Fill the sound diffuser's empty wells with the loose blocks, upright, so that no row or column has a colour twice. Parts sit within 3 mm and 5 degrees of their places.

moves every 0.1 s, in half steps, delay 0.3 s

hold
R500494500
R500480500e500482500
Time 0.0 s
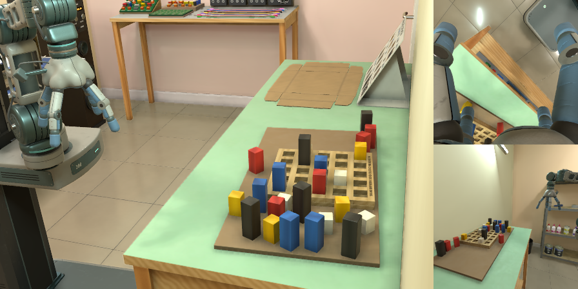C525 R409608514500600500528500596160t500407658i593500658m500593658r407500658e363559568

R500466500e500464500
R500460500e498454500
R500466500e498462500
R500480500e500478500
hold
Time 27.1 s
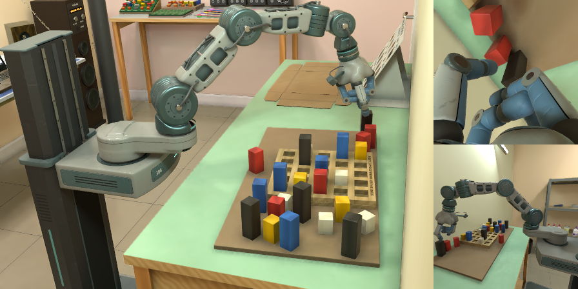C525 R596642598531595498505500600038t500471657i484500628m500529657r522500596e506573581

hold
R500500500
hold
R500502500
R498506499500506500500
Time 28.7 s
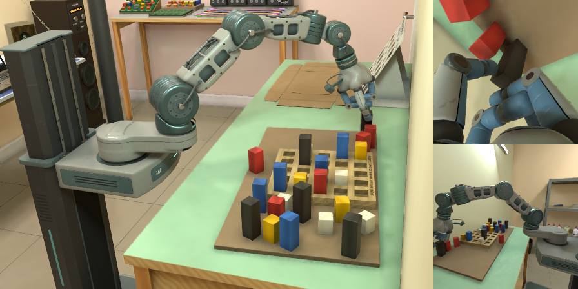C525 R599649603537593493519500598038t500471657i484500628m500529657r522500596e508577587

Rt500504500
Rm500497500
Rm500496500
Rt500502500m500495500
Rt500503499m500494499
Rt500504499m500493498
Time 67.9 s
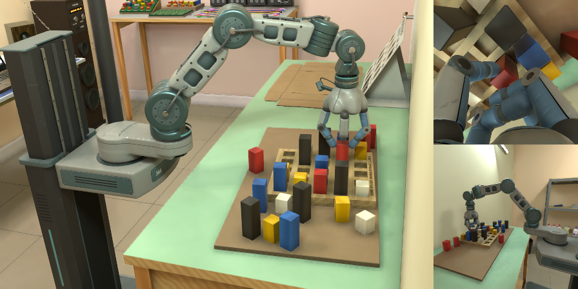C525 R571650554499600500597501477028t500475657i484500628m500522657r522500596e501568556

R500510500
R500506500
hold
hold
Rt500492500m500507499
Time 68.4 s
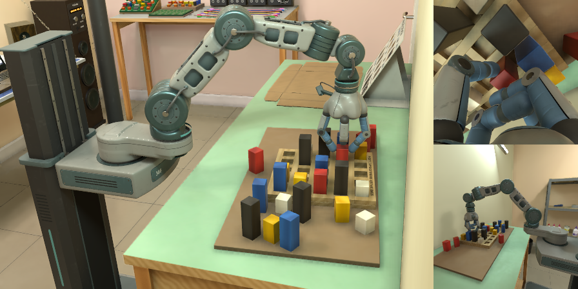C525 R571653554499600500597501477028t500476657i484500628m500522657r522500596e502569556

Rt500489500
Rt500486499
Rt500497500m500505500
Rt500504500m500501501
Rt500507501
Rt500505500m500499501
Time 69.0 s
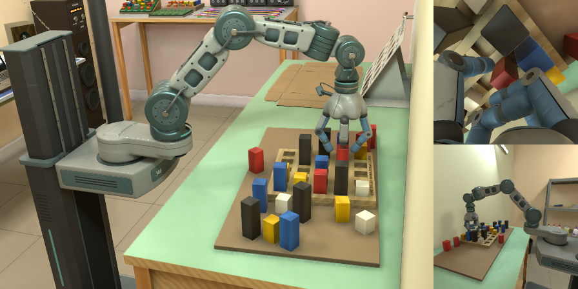C525 R571653554499600500597501477046t500464657i484500628m500529656r522500596e502569556

Rt500503500m500499501
hold
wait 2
R499478496
R498454488499498498500
R497436463498488499500
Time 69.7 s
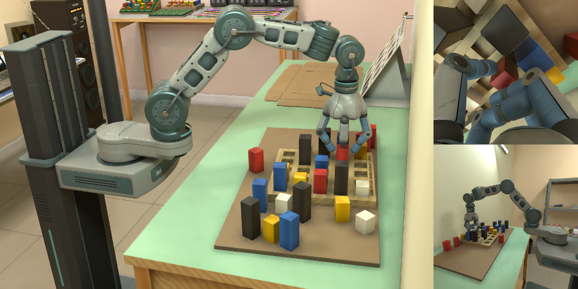C525 R571653554499600500597501477038t500471657i484500628m500529658r522500596e502569556

R496434439494478500500
R497452415492472500500
R497474407490468501500
R495492401488466502500
R495504401487464500500
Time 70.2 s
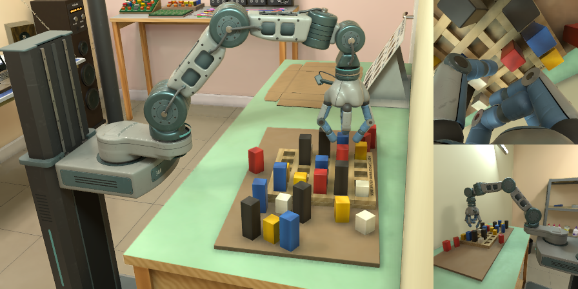C525 R570640544500600497599499488038t500472657i484500628m500529658r522500596e499566553

R493512400487464500500
R492516398487466498500
R495518399487466498500
R495520401487464498500
R495528401488464495500
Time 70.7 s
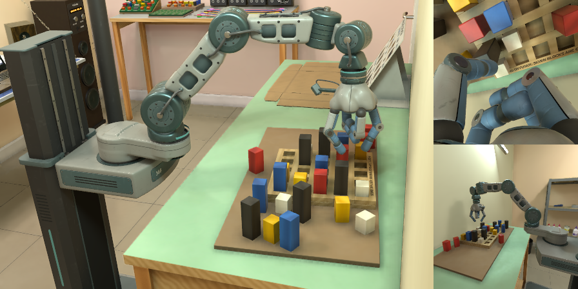C525 R569639518503599488598500519038t500472657i484500628m500529658r522500596e499569545

R494536404490466495500
R494544418492472494500
R496550439493478496500
R498546465495488497500
R500534485498494499500
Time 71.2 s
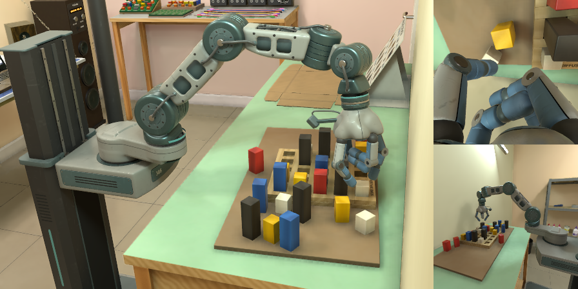C525 R568646492511597480587500548038t500472657i484500628m500529658r522500596e496571533

R501518496
R500506500
hold
hold
R501516502
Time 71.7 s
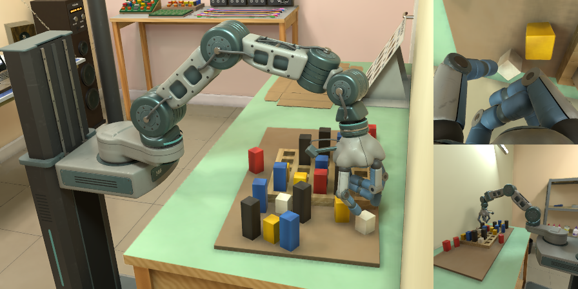C525 R568655485514597478583500556038t500472657i484500628m500529658r522500596e496573530

R501532502
R500534500
R500524500
R501514502
hold
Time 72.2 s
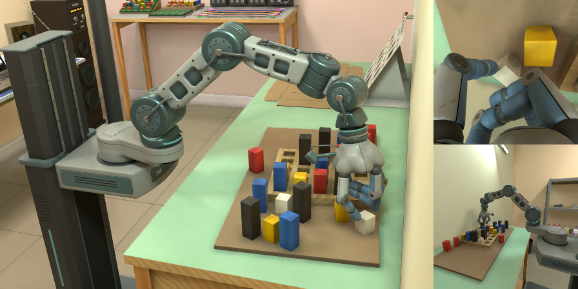C525 R568659485514597478583501556038t500472657i484500628m500529658r522500596e497573529

hold
hold
Rt500504500m500493500
hold
hold
hold
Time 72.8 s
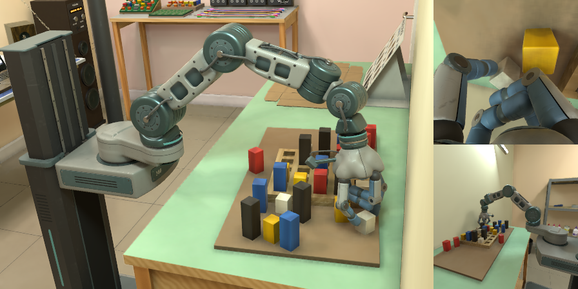C525 R568662486514597478583500556038t500472657i484500628m500529658r522500596e498574529

Rt500502500m500497499
Rt500503501m500496499
Rt500504500m500495498
Rt500505500m500494498
Rt500505498m500493497
Rm500492497
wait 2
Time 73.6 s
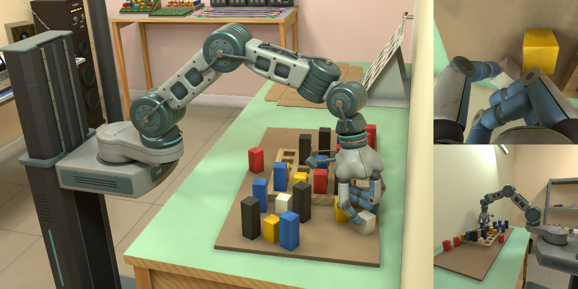C525 R568662486514597478583500556028t500476658i484500628m500523658r522500596e498574529

R500476500
R499448504501502498500
R496420516499508498500
R492404530500512500500
R490406551501520502500
R487418569501528502500
R484440586501534502500
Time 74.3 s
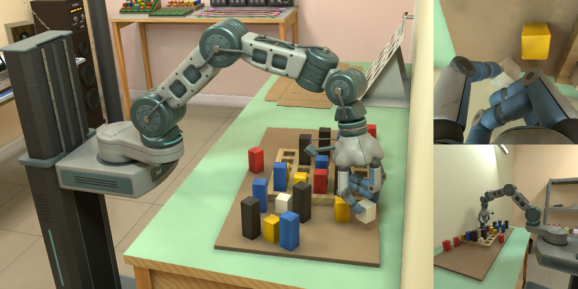C525 R567652487515596478584499554028t500476658i484500628m500523658r522500596e495571531

R483460597500538500500
R482478599500540500500
R480488600501540502500
R480496600499538502500
R482500599499538502500
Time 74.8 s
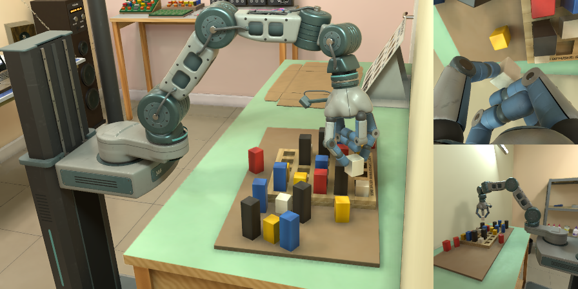C525 R564633505509597476595499531028t500476658i484500628m500523658r522500596e492563545

R481506598501540502500
R481516596501538502500e506504542
R483542582501534502500e501504525
R486570565501526502500
R493584538501516502500
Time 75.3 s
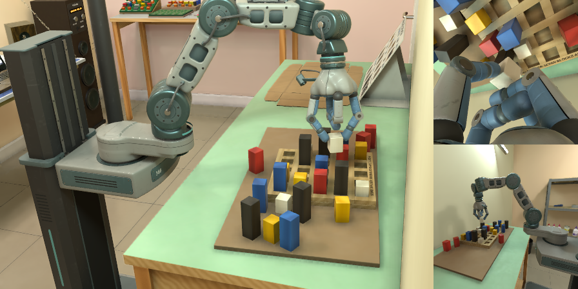C525 R559632531500597474600499496028t500476658i484500628m500523658r522500596e493561561

R496584516502506499500
R499564502
R499542498
R500520500
hold
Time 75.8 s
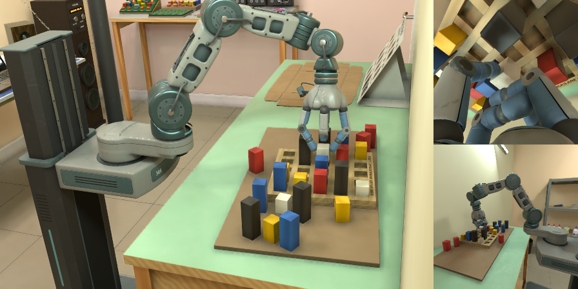C525 R556649545494596474597500476028t500476658i484500628m500523658r522500596e494562564

hold
hold
R502500499
R502502499498498499500
R500502500496496499500
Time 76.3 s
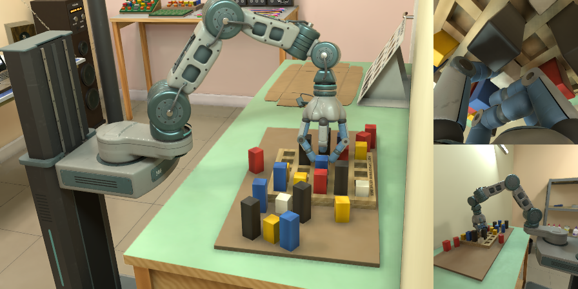C525 R556654545494597475597500476028t500476658i484500628m500523658r522500596e495563563

R501506502
R500510500
R500512500
R500512500t500500499m500500499
R499516498
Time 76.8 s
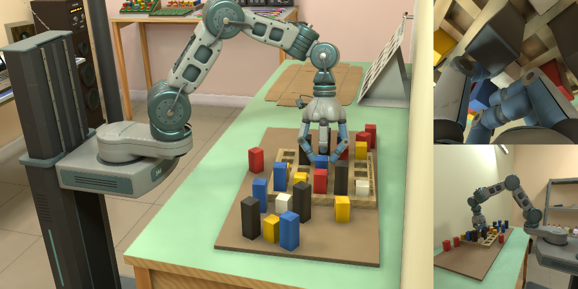C525 R556655545495596473598499478028t500476658i484500628m500523658r522500596e495563563

R499514498t500500498m500499499
R500506500499500498500t500501498m500497499
R500502500t500502498m500495499
Rt500503499m500494498
hold
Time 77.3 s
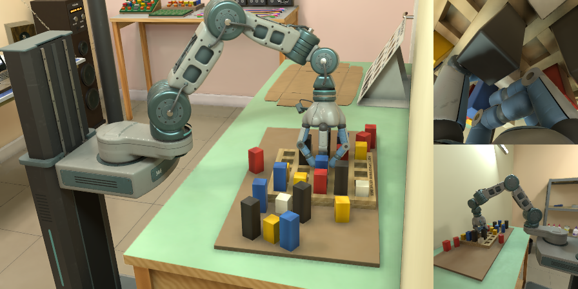C525 R556659545495596473598499478030t500475657i484500628m500524658r522500596e496564563

Rt500497500m500506500
Rt500495500m500508500
Rt500494499m500507499
Rt500497500m500504500
Rt500500501m500501500
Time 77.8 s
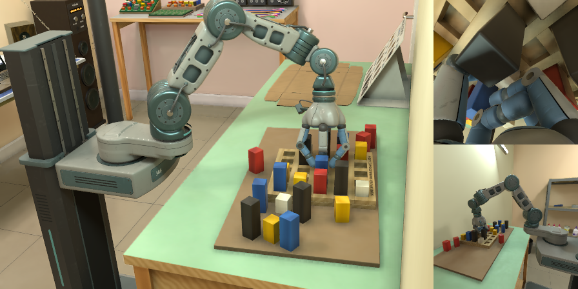C525 R556659545496596473598498478034t500473656i484500628m500526658r522500596e496564563

Rt500502501m500499500
Rt500502501
Rm500499500
hold
hold
R499476498502502501500
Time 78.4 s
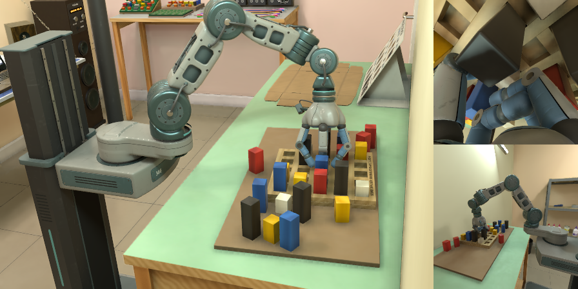C525 R556659545496596473598498478038t500472657i484500628m500529657r522500596e496564563

R498450492507504502500
R490426474508508500500
R479418452508512500500
R467436426510516499500
R460464408513518496500
R456488394515522495500
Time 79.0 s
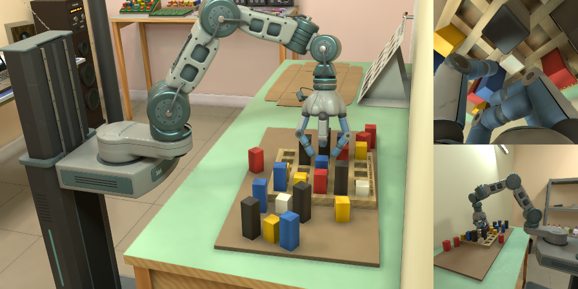C525 R554645540494597478596500472038t500472657i484500628m500529657r522500596e491560559

R453500393517522493500
R454506395517522493500
R452506395515522493500
R454504395514522492500
R454504395514522490500
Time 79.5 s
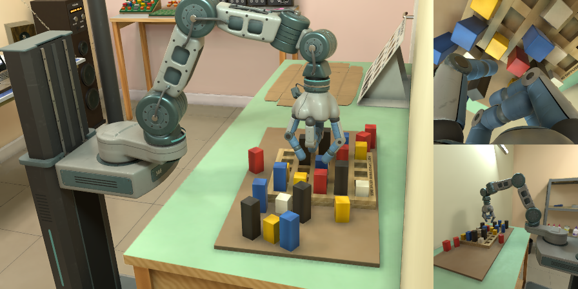C525 R544641517496599490590500457038t500472657i484500628m500529657r522500596e481557546

R454506395514522490500
R452508397514522490500
R457510406514520490500
R463510417512518490500
R474512441507512494500
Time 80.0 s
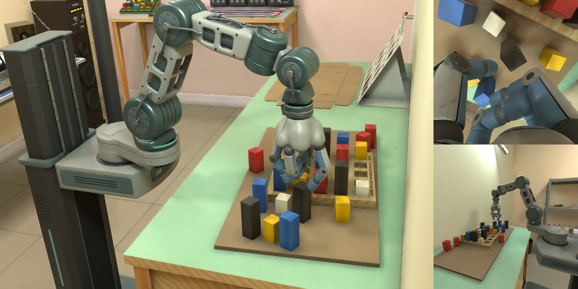C525 R531642490503600503580500440038t500472657i484500628m500529657r522500596e473558528

R483510465503508497500
R493506485501504498500
hold
hold
hold
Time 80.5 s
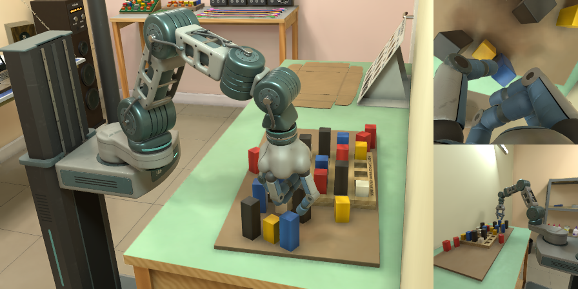C525 R524645474509599510572500430038t500472657i484500628m500529657r522500596e468561515

R500518500
R500532500
R500534500
R501524502e500504492
R500514500
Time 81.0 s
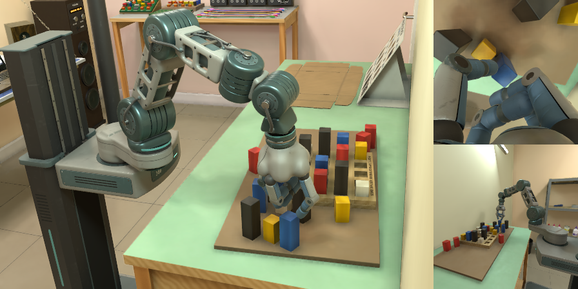C525 R524648473510599510571500430038t500472657i484500628m500529657r522500596e468561514

hold
R500500500
hold
Rt500504500m500493500
hold
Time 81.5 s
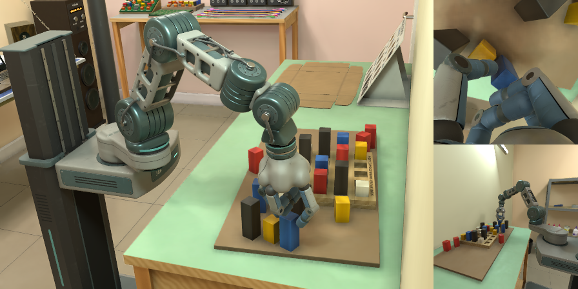C525 R524652474510599510572500430038t500472657i484500628m500529657r522500596e468562513

hold
hold
Rt500502500m500497500
Rt500503500m500496500
Rt500504499m500495499
Rm500494498
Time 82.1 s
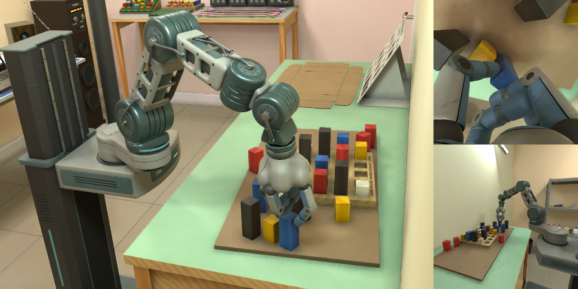C525 R524652474510599510572500430030t500475658i484500628m500524658r522500596e468562513

Rt500504498m500493497
Rm500492496
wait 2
R501476502500502500500
R504448505
R511418516500506500500
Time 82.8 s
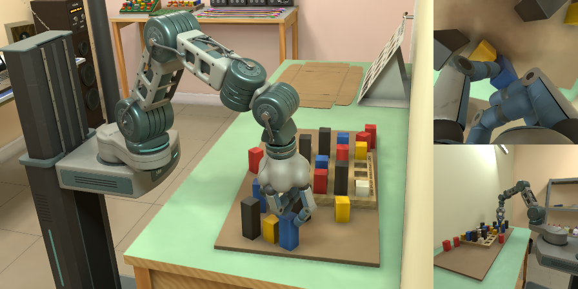C525 R524652474510599510572500430028t500476658i484500628m500522658r522500596e468562513

R521406527500510500500
R535408546500516500500
R546422561501524502500
R556442575502528501500
R561460584502532499500
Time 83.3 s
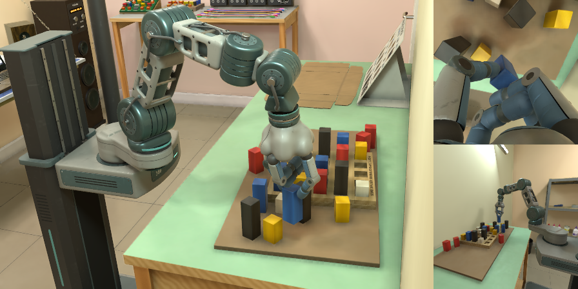C525 R527635478511599509567499426028t500476658i484500628m500522658r522500596e467560517

R564478587502534499500
R565490591500534500500
R568496592500534500500
R567498592500534500500
R567498592500534500500
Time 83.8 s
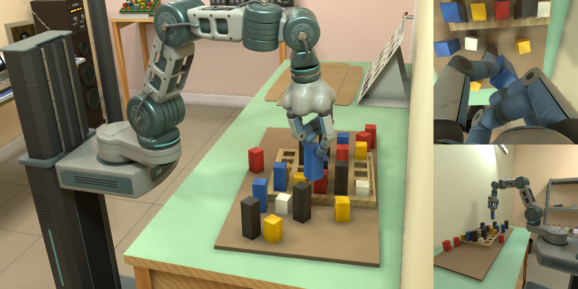C525 R542623498512599506544500410028t500476658i484500628m500522658r522500596e473558527

R569498590499534498500
R567498592499534498500
R567502591500534500500
R567512591500534500500
R566524589499534498500
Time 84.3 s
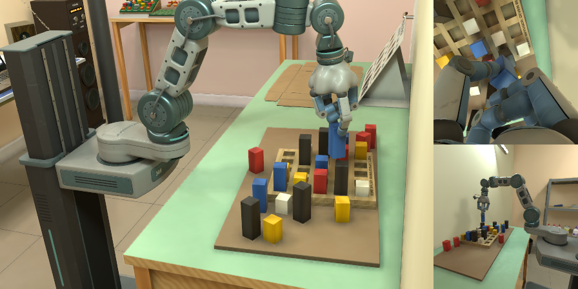C525 R561622522514599502514500401028t500476658i484500628m500522658r522500596e482558542

R560544582499530498500
R552560570499526498500
R538574549500520500500
R522576531498512501500
R508562514
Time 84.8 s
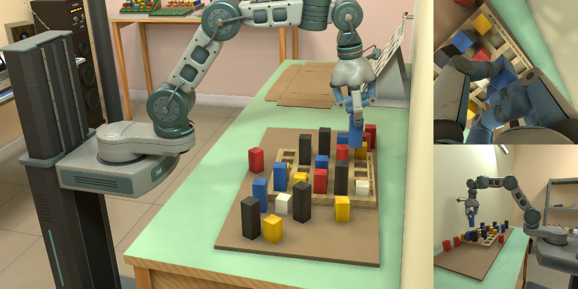C525 R579631547514599498482500402028t500476658i484500628m500522658r522500596e498564558

R503540503499502498500
R499518498
R499504498
hold
hold
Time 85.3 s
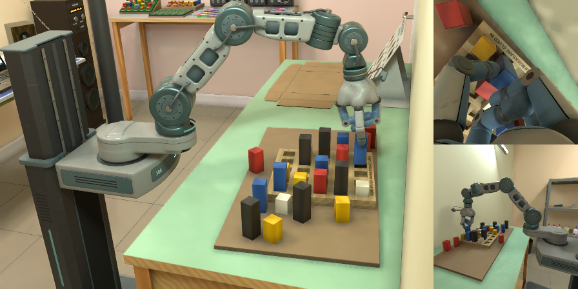C525 R582645551513599497476500403028t500476658i484500628m500522658r522500596e502567561

R500500500
R502504499500498500500
R504508499498496501500
R504510499
R502510499
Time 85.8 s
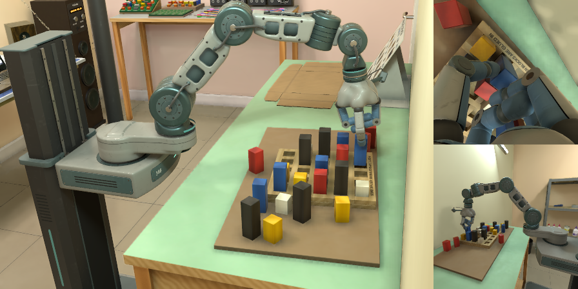C525 R582645551513599497476500403028t500476658i484500628m500522658r522500596e502567561

R500512500
R499512498
R500512500
R500510500
R500508500
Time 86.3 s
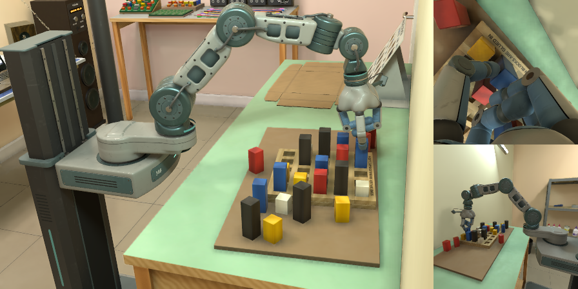C525 R582648551513599496478499402028t500476658i484500628m500522658r522500596e503568561

R500504500
hold
Rt500499500m500499500
hold
Rt500493500m500506500
Rt500491499m500507499
hold
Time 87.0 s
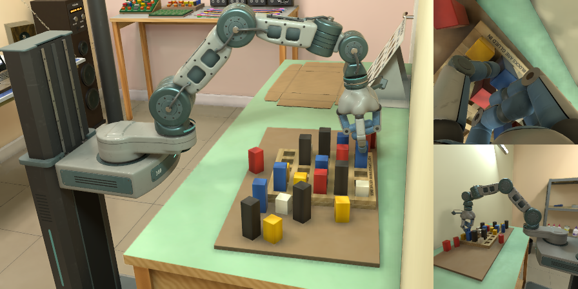C525 R582649551513599496478499402029t500475658i484500628m500523658r522500596e504568561

Rt500499500m500503500
Rt500504500m500500501
Rt500505501
Rm500499500
hold
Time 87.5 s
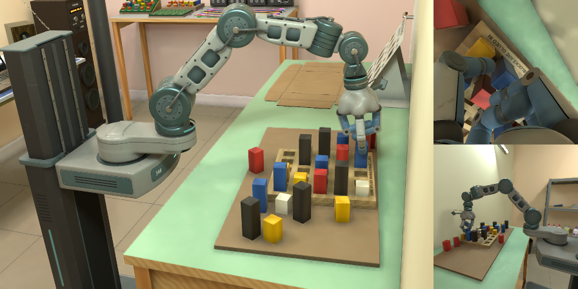C525 R582650551513599496478499402043t500467657i484500628m500529657r522500596e504568561

hold
hold
R501478502
R503458510501502498500
R514460540500504492500
R528478573498504488500
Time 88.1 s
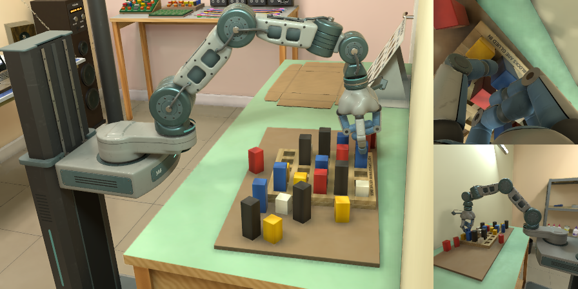C525 R582648551513599496478499402038t500472658i484500628m500528657r522500596e504568561

R537498595496502487500
R537510595495502485500
R536518593495502483500
R536520592495502483500
R532520586495502485500
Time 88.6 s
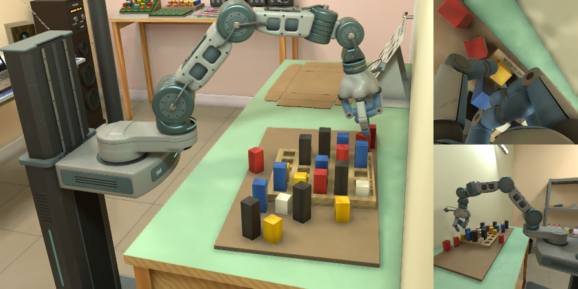C525 R590644569523597494475500403038t500472658i484500628m500528657r522500596e504567572

R529516575498502486500
R522512554499502490500
R514508533498500494500
R507504517499500496500
hold
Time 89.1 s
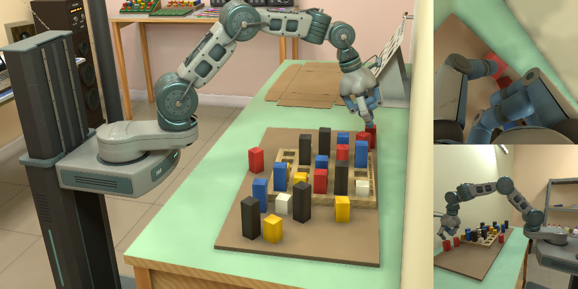C525 R598648588534593491473500404038t500472658i484500628m500528657r522500596e506570583

hold
hold
R498514499
R498528499
R499530498
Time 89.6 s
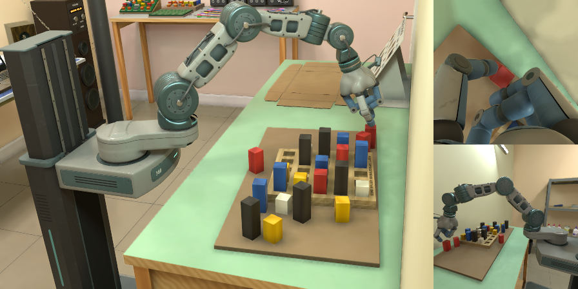C525 R599649591536593490473500404038t500472658i484500628m500528657r522500596e507571586

R500522500
R500512500
hold
hold
hold
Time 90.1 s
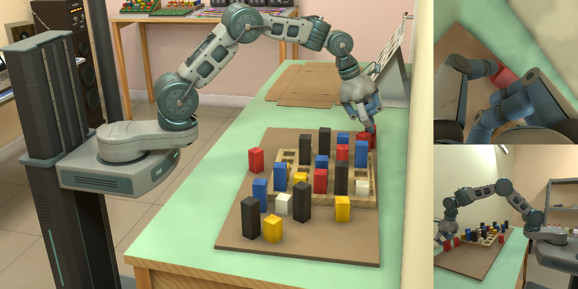C525 R599654591536593490473500404038t500472658i484500628m500528657r522500596e508573586

Rt500504500m500494500
hold
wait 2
Rt500502499m500497499
Rt500503499m500495499
Rt500504498m500494499
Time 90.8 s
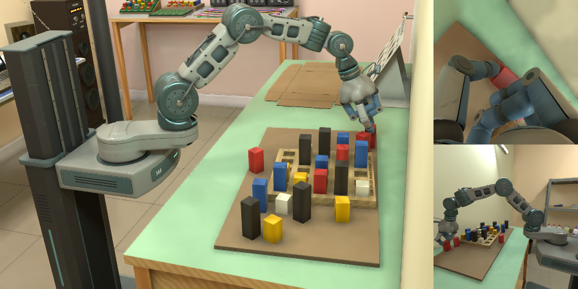C525 R599654591536593490473500404030t500475658i484500628m500524658r522500596e508573586

Rm500493498
Rt500504498m500492498
Rm500492497
hold
hold
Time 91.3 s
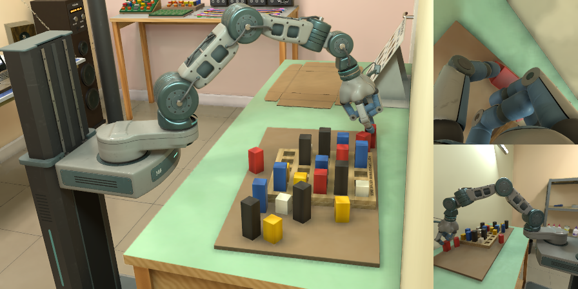C525 R599654591536593490473500404028t500476657i484500628m500523658r522500596e508573586

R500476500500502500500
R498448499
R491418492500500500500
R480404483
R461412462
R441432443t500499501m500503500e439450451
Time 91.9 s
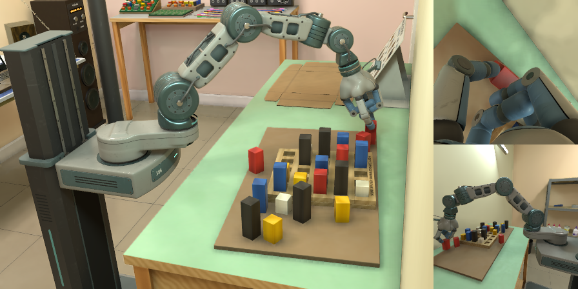C525 R598647591536593490473500404027t500475657i484500628m500522658r522500596e505570586

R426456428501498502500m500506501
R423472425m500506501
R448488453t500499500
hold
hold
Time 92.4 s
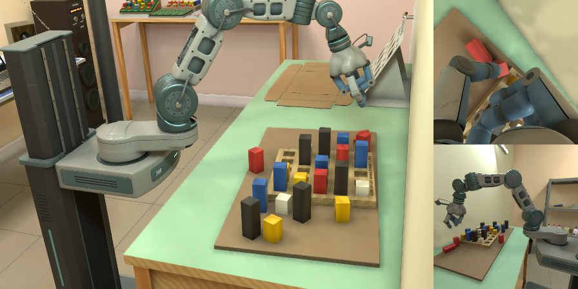C525 R585629578537593490474500404026t500476658i484500628m500521657r522500596e489557574

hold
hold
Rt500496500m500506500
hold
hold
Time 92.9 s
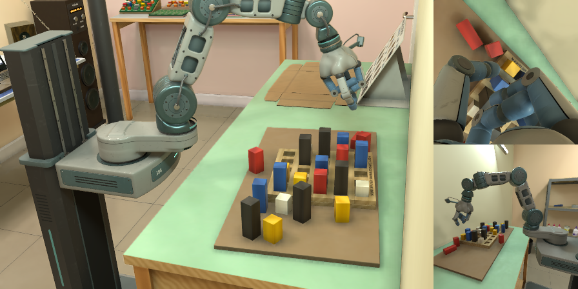C525 R581628574536593490474500403028t500476657i484500628m500523657r522500596e487556573

hold
hold
hold
hold
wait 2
R500506506501492502500
